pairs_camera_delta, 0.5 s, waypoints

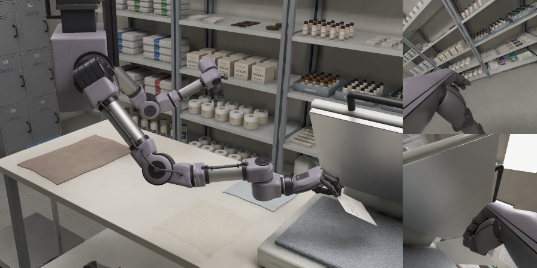R 411 172 1436, 85 51 13, 52 -78 -34, 0, tips 15 39 124, 21 50 125, 5 51 124, -11 50 121, -28 48 110. L 80 -162 2243, 6 91 41, -25 41 -87, 96, tips 15 12 123, 26 -105 124, 5 -106 125, -16 -106 122, -40 -102 103. Base. Camera 965, 1 -92 -39

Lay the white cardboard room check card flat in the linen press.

R: position x=-9 y=-7 z=+24 rotation rx=-0.5 ry=-20.2 rz=-6.1 thumb thumb_x=+1 thumb_y=+10 thumb_z=-3 index index_x=-1 index_y=-9 index_z=-4 middle middle_x=+0 middle_y=-1 middle_z=-1 ring ring_x=+0 ring_y=-1 ring_z=-1 little little_x=+0 little_y=+0 little_z=+0 | L: position x=+0 y=+0 z=+0 | base forward=+0 left=+0 turn_left=+0.0
